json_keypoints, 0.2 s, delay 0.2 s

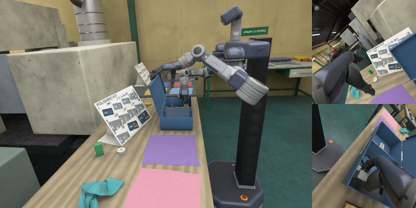R 348 -166 74, 0 -18 -98, -1 98 -18, 25, tips 15 25 124, 24 66 126, 7 66 125, -10 43 56, -22 41 51. L 460 330 373, 42 1 -91, -91 -1 -42, 96, tips 15 12 123, 21 -106 124, 4 -106 125, -13 -107 122, -28 -104 102. Base. Camera 310 1266 603, 19 -92 -35, -98 -18 -8
{"right": {"points": [347.8, -144.0, 192.0, 347.9, -188.2, 78.2, 347.3, -143.5, 69.9], "thumb": [15.2, 25.3, 124.2], "index": [24.3, 65.6, 125.7], "middle": [6.6, 65.9, 125.3], "ring": [-10.0, 43.3, 55.8], "little": [-21.7, 41.5, 51.2]}, "left": {"points": [408.8, 328.9, 481.2, 407.2, 329.1, 347.9, 512.2, 330.2, 397.1], "thumb": [15.1, 12.0, 123.1], "index": [21.1, -105.7, 124.2], "middle": [4.0, -106.2, 125.3], "ring": [-12.5, -106.9, 121.5], "little": [-28.1, -104.4, 102.2]}, "base": [0.0, 0.0, 0.000]}

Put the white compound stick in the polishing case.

{"right": {"points": [347.3, -144.9, 189.8, 347.8, -180.9, 74.3, 347.5, -150.4, 69.0], "thumb": [17.1, 45.0, 118.4], "index": [21.8, 53.2, 121.6], "middle": [5.9, 55.4, 121.3], "ring": [-10.3, 42.8, 55.9], "little": [-21.1, 41.0, 51.6]}, "left": {"points": [408.7, 329.0, 481.2, 407.1, 329.3, 347.9, 512.2, 330.4, 397.1]}, "base": [-0.2, 0.1, 0.000]}
